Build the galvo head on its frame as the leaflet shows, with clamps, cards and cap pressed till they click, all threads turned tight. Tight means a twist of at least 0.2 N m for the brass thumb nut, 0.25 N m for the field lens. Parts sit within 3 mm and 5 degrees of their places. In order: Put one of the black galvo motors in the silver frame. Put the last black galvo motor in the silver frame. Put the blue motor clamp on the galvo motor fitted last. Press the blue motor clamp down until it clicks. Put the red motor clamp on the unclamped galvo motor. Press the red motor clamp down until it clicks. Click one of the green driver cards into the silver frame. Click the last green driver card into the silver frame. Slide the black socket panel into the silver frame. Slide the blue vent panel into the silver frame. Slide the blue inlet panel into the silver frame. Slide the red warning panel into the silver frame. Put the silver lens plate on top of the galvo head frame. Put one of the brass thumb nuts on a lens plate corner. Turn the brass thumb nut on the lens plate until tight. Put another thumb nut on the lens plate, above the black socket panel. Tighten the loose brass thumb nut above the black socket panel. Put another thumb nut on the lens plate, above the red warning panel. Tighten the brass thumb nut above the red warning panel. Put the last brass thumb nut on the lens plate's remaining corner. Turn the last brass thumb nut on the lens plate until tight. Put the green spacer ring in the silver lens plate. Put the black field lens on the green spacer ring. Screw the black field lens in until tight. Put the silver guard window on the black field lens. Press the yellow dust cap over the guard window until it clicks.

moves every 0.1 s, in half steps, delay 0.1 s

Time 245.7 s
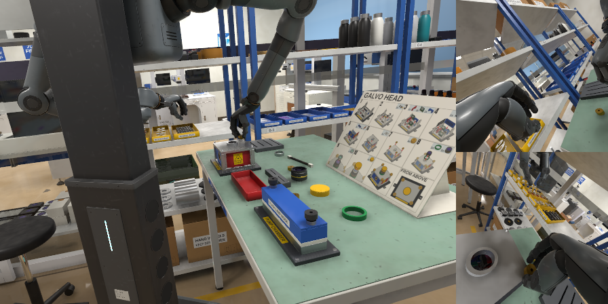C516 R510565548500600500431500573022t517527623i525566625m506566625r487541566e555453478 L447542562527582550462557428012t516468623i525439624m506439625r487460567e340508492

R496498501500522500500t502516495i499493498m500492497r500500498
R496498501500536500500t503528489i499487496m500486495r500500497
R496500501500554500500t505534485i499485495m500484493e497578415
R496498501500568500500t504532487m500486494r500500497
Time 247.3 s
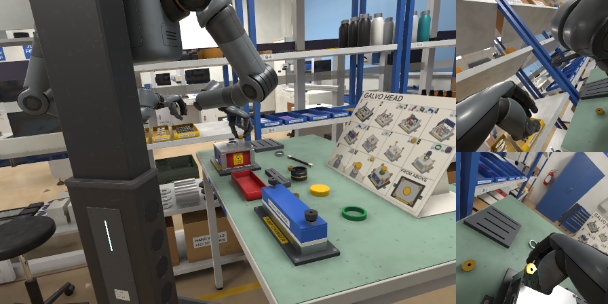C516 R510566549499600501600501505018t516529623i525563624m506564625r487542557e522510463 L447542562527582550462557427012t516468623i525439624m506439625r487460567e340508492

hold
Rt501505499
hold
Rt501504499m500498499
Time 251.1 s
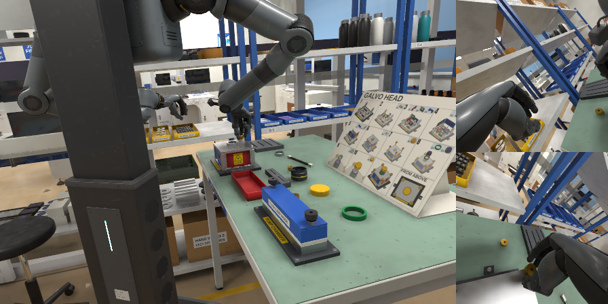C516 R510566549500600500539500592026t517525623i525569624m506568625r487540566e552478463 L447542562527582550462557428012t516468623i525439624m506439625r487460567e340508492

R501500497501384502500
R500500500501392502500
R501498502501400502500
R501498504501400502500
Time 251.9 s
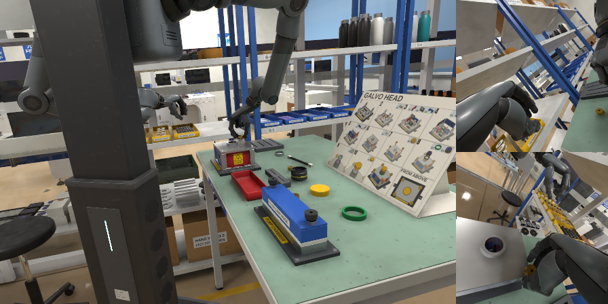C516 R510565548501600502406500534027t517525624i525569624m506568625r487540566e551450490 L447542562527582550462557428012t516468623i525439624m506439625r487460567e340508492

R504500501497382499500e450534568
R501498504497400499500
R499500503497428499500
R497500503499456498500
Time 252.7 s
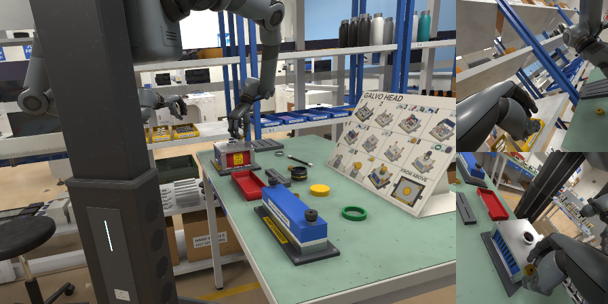C516 R511565548501600501423501437027t517525624i525569624m506568625r487540566e538456507 L447542562527582550462557428012t516468623i525439624m506439625r487460567e340508492

R501500502500502500500t500505500i500496500m500496500
R498500501500504500500t501513497i500494499m500494498r500500499
R499500498500506500500t500502500i500499500m500498500r500500501
R499500498500508500500t501507498i500498499m500497499r500500501
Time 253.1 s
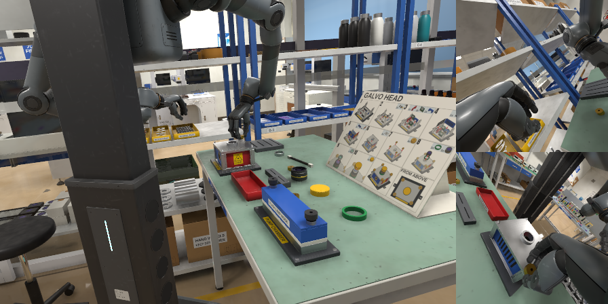C516 R511565549501600501422501438021t517528623i525566624m506565624r487540566e538456507 L447542562527582550462557428012t516468623i525439624m506439625r487460567e340508492

R499498498500516500500t502519494i499492498m500492497r500500498
R497498499500532500500t504531487i499485495m500486494
R497500497500558500500t504533486i499485495m500485493r500500497
R497500497501588502500t504531487m500487494r500500497
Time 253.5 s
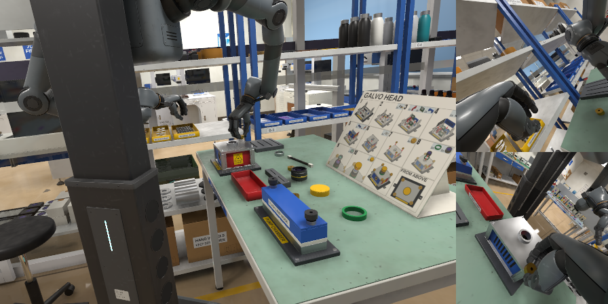C516 R511565549501600501416502446017t516530623i525564624m506563624r487540565e540456505 L447542562527582550462557427012t516468623i525439624m506439625r487460567e340508492

R495498497501608502500t504528489i499487496m500488495r500500497
R495498497500616500500t504524491i499488497m500490496r500500497
R494498500500620500500t503520493i499491497m500492497r500500497
R494500500501618502500t503516495i499493498m500494498
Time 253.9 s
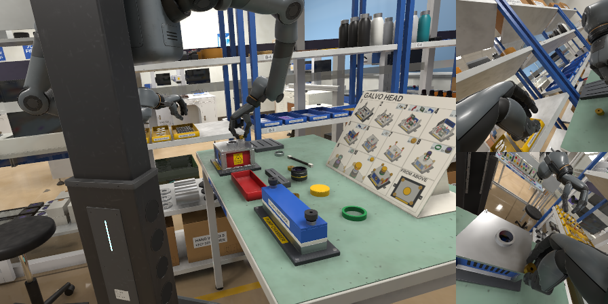C516 R511565548501600500400501509016t516531623i525564624m506563623r487540562e551454490 L447542562527582550461557428012t516468623i525439624m506439625r487460567e340508492

R494500502503620501500t502511497i500496499m500496499r500501497
R494500502502620499500t502509498i500498499m500498499
R496498501499620498500t502508499i500498500m500499500
R498498501500618500500t502509498m500498499r500501499
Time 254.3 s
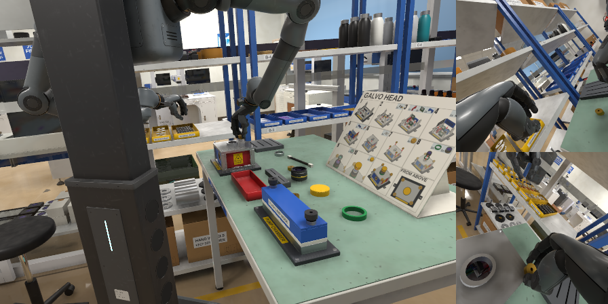C516 R510566548500600500452500588018t516529623i525564624m506563624r487541558e556459471 L447542562527582550461557428012t516468623i525439624m506439625r487460567e340508492

R497500503502618499500t503513497i500495499m500495498e482570483
R499500504502618499500r500501499
R499500504502620499500t502511497r500501499e465576528
R499500504499618498500t502510497i500496499m500497499
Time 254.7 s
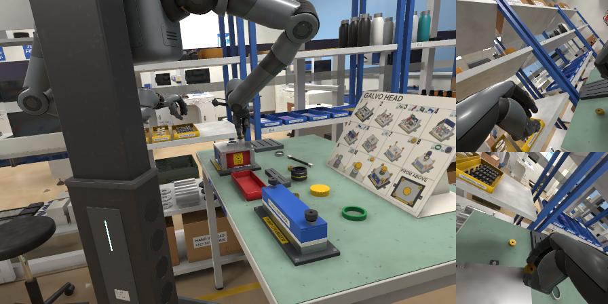C516 R510566548499600500536500593018t516529623i525564624m506563624r487542557e553473466 L447542562527582550462557428012t516468623i525439624m506439625r487460567e340508492

R499498503499600498500t502509498
R501498502499576498500i500497499e461550531
R501500502499546498500t502510498i500496499
R501500502499520498500
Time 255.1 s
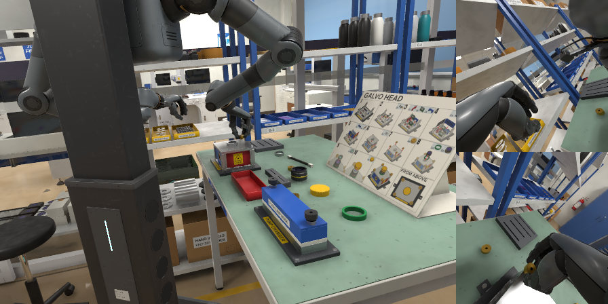C516 R510566549499600501586501551018t517530623i525565624m506564624r486543556e545487472 L447542562527582550462557427012t516468623i525439624m506439625r487460567e340508492

hold
hold
Rt502508498i500496499
Rt502507498i500497499m500498499
Rt502505499
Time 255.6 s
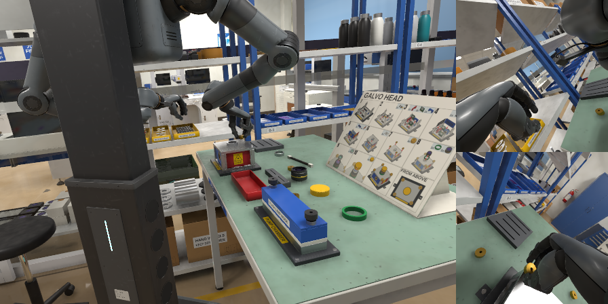C516 R510566549500600500592500538018t517529623i525565624m506564624r486543556e543488473 L447542562527582550462557428012t516468623i525439624m506439625r487460567e340508492

R500500500500498500500t500502500i500499500m500499500
R500498500500492500500t499500500i500501500m500501500
R500500500500476500500t500499500
R500500500500456500500t500498500i500502500m500502500
R498500501500426500500t500498500i500503500m500503500e537448476
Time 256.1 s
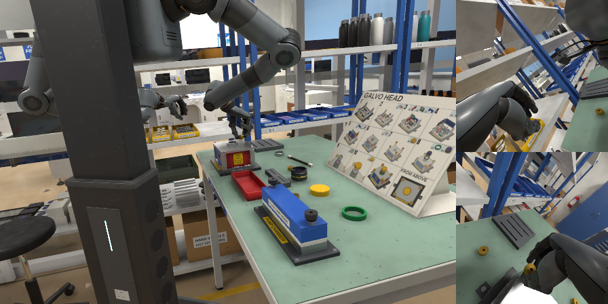C516 R510566549500600500587500550021t516527624i525566624m506565624r486543556e544487473 L447542562527582550462557428012t516468623i525439624m506439625r487460567e340508492

R498500501500400500500i500502500
R499500496501386502500
R501500496501384502500e535424472
R501500496501384502500
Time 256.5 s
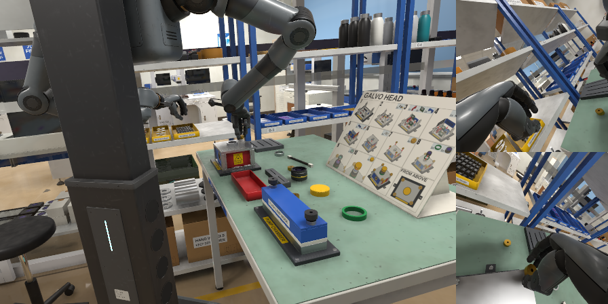C516 R510566549501600500532500595025t516526624i525568624m506568624r486543556e552475466 L447542562527582550462557428012t516468623i525439624m506439625r487460567e340508492

R501500497501382502500t500499500r500498504
R499500498499382503500m500501500r500497506
R500498500499382503500i500501500r500498508
R503498501501382502500e484442597
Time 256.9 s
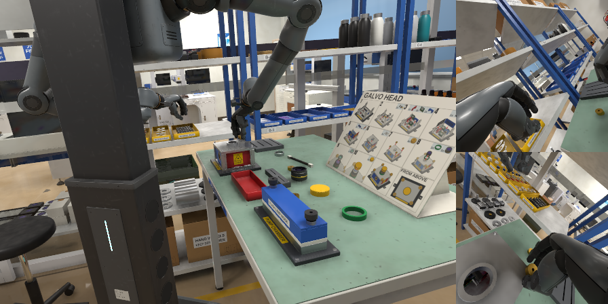C516 R510566548501600500448500585026t516525624i525568624m506568624r487540561e556460469 L447542562527582550462557428012t516468623i525439624m506439625r487460567e340508492

R504498501500382500500r500500504
R504500499497382499500
R504498501498382501500r500500502
R502500499498382501500
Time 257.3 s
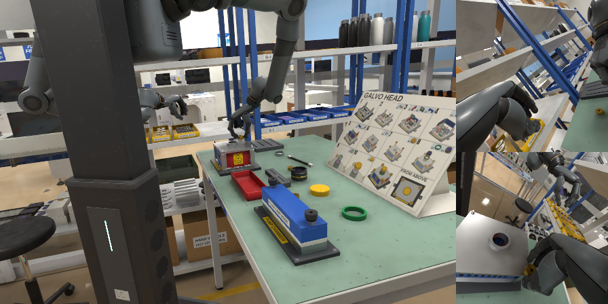C516 R510565548501600502403501526027t516525624i525569624m506568624r487540566e551452489 L447542562527582550462557428012t516468623i525439624m506439625r487460567e340508492

R501500502497382499500
R501500504497384499500e437522574
R499498504497390499500
R499500503499414498500e455514543
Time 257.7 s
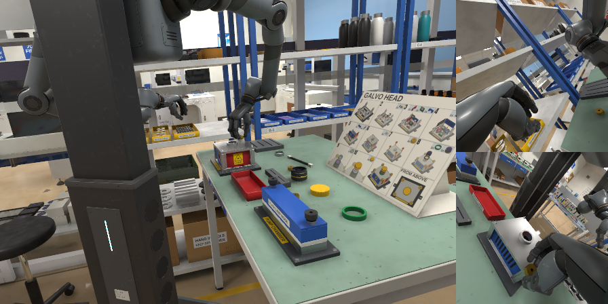C516 R511565548500600501424501435027t516525624i526569624m506568624r487540567e539456506 L447542562527582550462557427012t516468623i525439624m506439625r487460567e340508492

R499498503499440498500
R498500501499468498500
R498500501500490500500
hold
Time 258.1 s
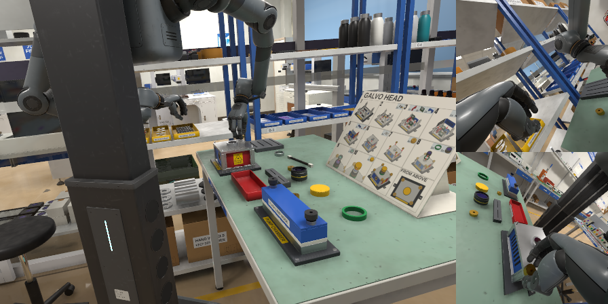C516 R511565548501600501454502411027t516525624i526569624m506569624r487540567e532457512 L447542562527582550462557428012t516468623i525439624m506439625r487460567e340509492

hold
R498500501500504500500t500505500i500496501m500496501
R498500501500506500500
R500500500500506500500t500502500i500499500m500500501
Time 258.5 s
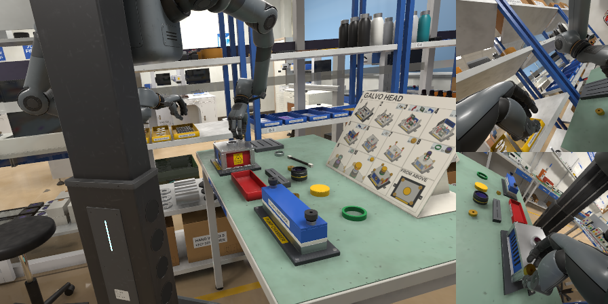C516 R511565549501600501452501412024t516526624i525567625m506567625r487540567e532457512 L447542562527582550462557428012t516468623i525439624m506439625r487460567e340509492

R499500498500510500500t501509497i500498498m500498498r500500499
R499500498500524500500t500503499i500499499m500499499r500500501
R499500498500544500500m500498500r500500501
R499500496500574500500t501504499i500501500r500500501
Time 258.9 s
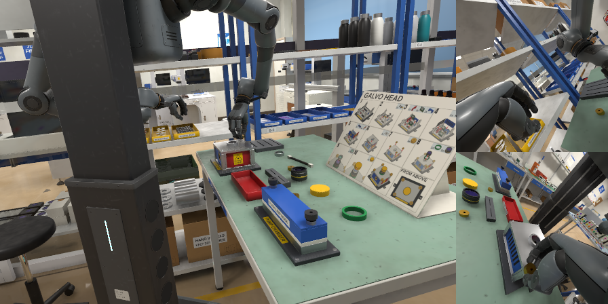C516 R511565549501600501444502417020t516528623i525565624m506565624r487540566e534458511 L447542562527582550462557427012t516468623i525439624m506439625r487460567e340509492

R498500494500600500500t502517495i500494498m500494497r500500497
R499500496500614500500t504528490i499488496m500488494
R497500497501618502500t504528489i499488496
R495498497501618502500t505527490m500490496r500500497
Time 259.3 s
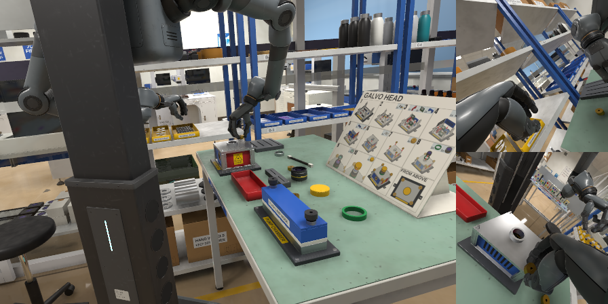C516 R511566549502600500402502480016t515531623i525564624m506562623r487540565e544457499 L447542562527582550461557428012t516468623i525439624m506439625r487460567e340508492

R495498497501620502500t505525491i499489497r500500497
R493498498501620502500t505523492m500491497r500500497
R494498500500618500500t504520494i499491498m500493498r500500497
R494498500500618500500t504516495i499494498m500495498
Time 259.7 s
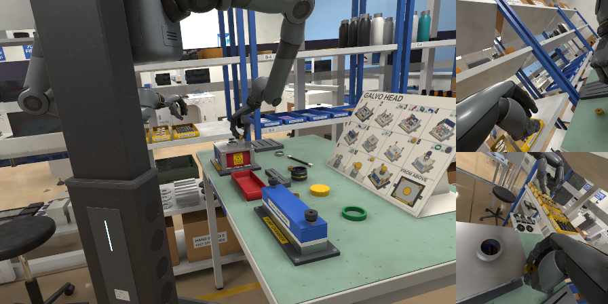C516 R511566548501600500415500553016t515531623i525564624m506562623r487540562e554456481 L447542562527582550461557428012t516468623i525439624m506439625r487460567e340508492

R494498502502618499500t503512497i500496499m500497499r500500497
R496498501502618499500t503509498i500498500m500499500
R496498501502618499500t503507499r500501498e490554482
R497498503500618500500t503506499m500499500
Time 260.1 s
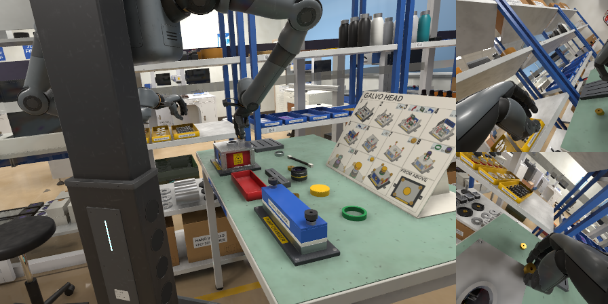C516 R511566548500600500486500599017t515530623i525565624m506563624r487540558e556462468 L447542562527582550461557428012t516468623i525439624m506439625r487460567e340508492

R497500505500612500500t502504499i500498499m500499499r500502499
R497500503499588498500t502504499i500499500m500500499r500501500
R496498501501560497500t502503499m500501500r500500502e478538524
R498498501501532497500t502504499i500499500
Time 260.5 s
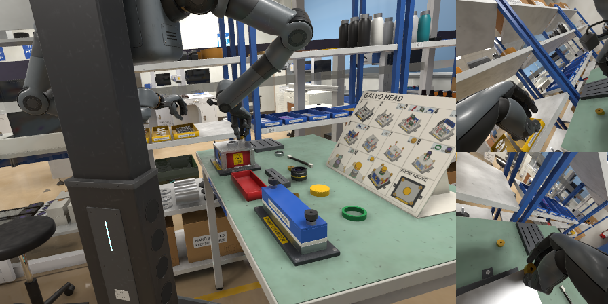C516 R510566548499600500559501580019t516529623i525565624m506564624r487542557e551475471 L447542562527582550462557428012t516468623i525439624m506439625r487460567e340508492

Rt502508498i500496499m500497499
Rt502511497i500495498m500495498r500501499
Rt501508498i500497499m500496499r500501498
Rt501506499
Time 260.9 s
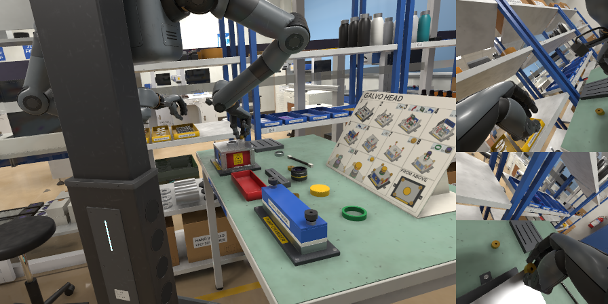C516 R510566548500600501570500571018t517530623i525565624m506564624r487542559e550477473 L447542562527582550462557428012t516468623i525439624m506439625r487460567e340508492

R501500502500496500500t500502500i500499500m500499500r500499501
R501500502500492500500t500499500i500501500m500501500
R500500500500476500500t500499500i500502500m500502500
R500500500500456500500t500498500i500503500m500503500
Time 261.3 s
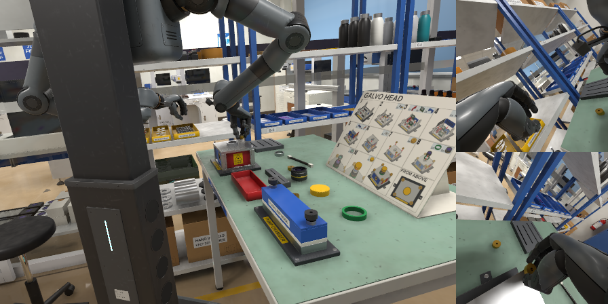C516 R510566549500600500566500575020t516528624i525565624m506565624r487541559e550477472 L447542562527582550462557428012t516468623i525439624m506439625r487460567e340508492

R500500500500424500500m500503500
R500500500500396500500t500498500e528438475
R499500498501384502500m500501500
R501500496499380503500
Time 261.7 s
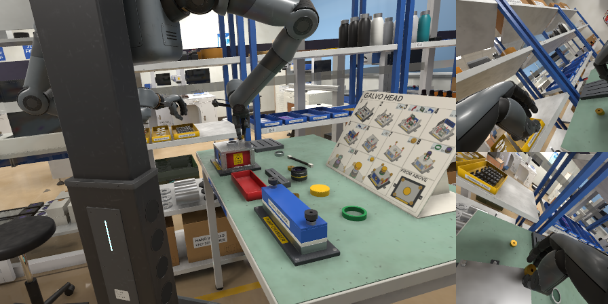C516 R510566549501600500512500599026t517526624i525568624m506568624r487541559e554468468 L447542562527582550462557428012t516468623i525439624m506439625r487460567e340508492

R501498497499378503500
R502498499501380502500r500499503
R503498501501378502500r500499505e486466576
R502498499498380501500r500499505
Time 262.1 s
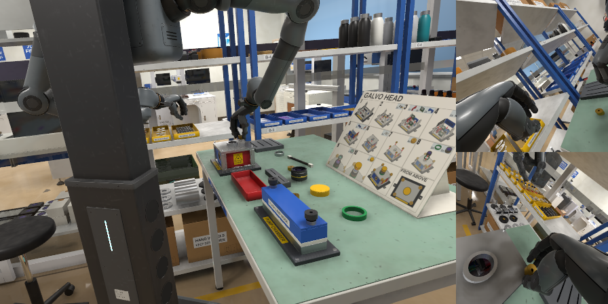C516 R510566548501600501430500572026t517526624i525568624m506568624r487541561e556457474 L447542562527582550462557428012t516468623i525439624m506439625r487460567e340508492

R503500497497378499500
R502500499498378501500r500500502
R503500501498380501500r500500502
R501498502497380499500e438510590
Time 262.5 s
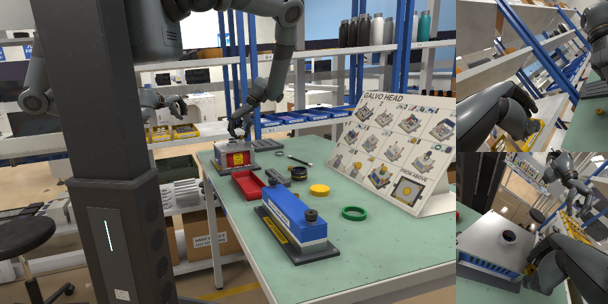C516 R511566548500600501401501490026t517525624i525568624m506568624r487540565e549456492 L447542562527582550462557428012t516468623i525439624m506439625r487460567e340508492

R501498502499382498500
R501498504499386498500
R499500503497410499500t500499500
R499500503497438499500
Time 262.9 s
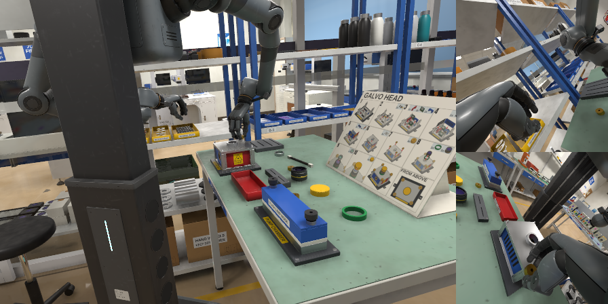C516 R511565548500600502441502419026t517525624i525568624m506568624r487540566e537458508 L447542562527582550462557427012t516468623i525439624m506439625r487460567e340509492

R500500500500468500500
R501498502500490500500
R500500500
hold
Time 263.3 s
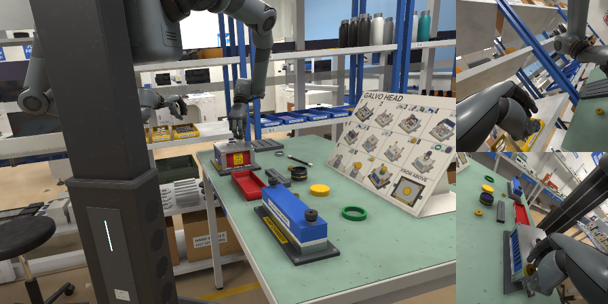C516 R511565549500600501459501409027t516525624i525568624m506568624r487540566e532458512 L447542562527582550462557428012t516468623i525439624m506439625r487460567e340509492

Rt500503500i500498500m500497500r500500501
R497500499500502500500t501506499
R499500498500506500500t502523493i499490497m500490496r500500498
R500500500500508500500t500502500i500499500m500499500r500501500
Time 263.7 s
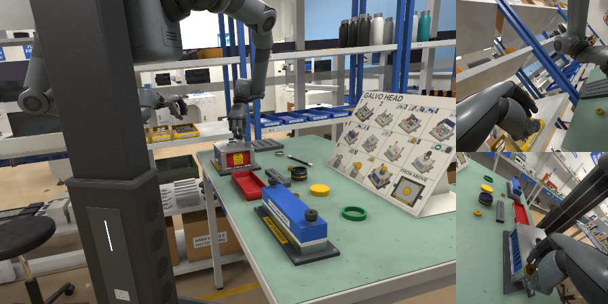C516 R511565549501600501457501409022t517527623i525566624m506566624r487540567e532458512 L447542562527582550462557428012t516468623i525439624m506439625r487460567e340509492

R499500498500510500500t502519494i499492498m500492497r500500498
R499498496500524500500t504531487i499487496m500486494r500500497e510494493
R499500496500544500500t505534485i499485495m500484493
R497500497500574500500t504531487i499487496m500485494r500500497
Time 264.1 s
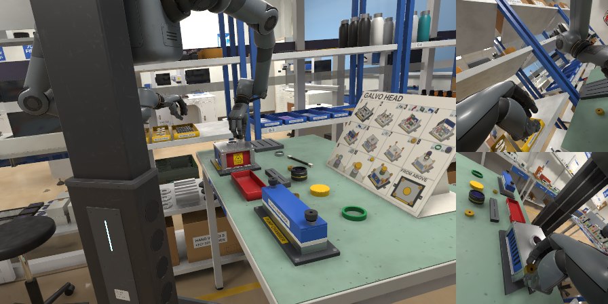C516 R511565549501600501445501416016t516531623i525562624m506564624r487540564e533458511 L447542562527582550462557427012t516468623i525439624m506439625r487460567e340509492

R496500495500600500500t504526490i499489497m500487495r500500497
R497500497500614500500t503522492i499492497m500490496
R495500497501616502500t503516495i500495498m500493497r500500497
R495500497503618501500t503512497i500497499m500495498
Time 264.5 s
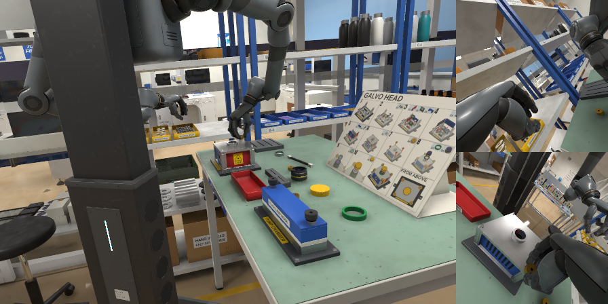C516 R511565548501600500403501474016t516530623i525562624m506563624r487540560e544457500 L447542562527582550461557428012t516468623i525439624m506439625r487460567e340508492

R496500499500620500500t502509498i500499500m500496499r500501497
R496500499500620500500t502507499i500500501m500497500
R496500501501618502500t501506499
R496500501503618501500r500501499
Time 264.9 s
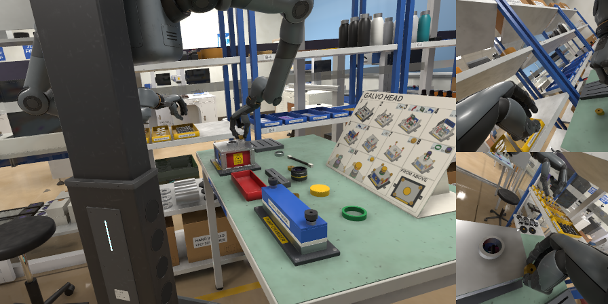C516 R511566548501600500412501548018t516529623i525563624m506564624r487541558e554455482 L447542562527582550461557428012t516468623i525439624m506439625r487460567e340508492

R496500501500620500500t501506498i500500499m500498499r500501500
R498500501499620498500t502505499i500501500m500499500r500501501
R498500501499618498500t502504500r500500502
R499500503502618499500t502505499m500498499r500499503e482564497
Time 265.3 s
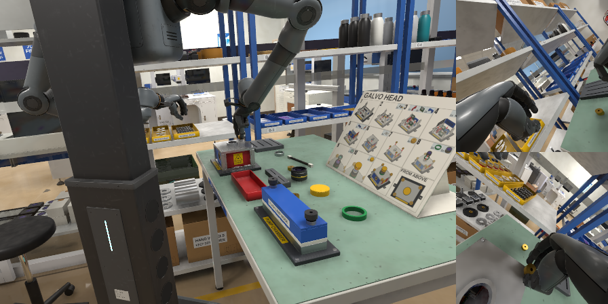C516 R510566548500600499480501598019t516528623i525564624m506564624r487542557e556462469 L447542562527582550461557428012t516468623i525439624m506439625r487460567e340509492

R499500503502612499500t502508498i500497499m500496498r500499501
R499500503501588497500t502506498i500498499m500497498
R498500501499560498500t501504499i500499499m500498499
R498498501499532498500t501505499i500499500
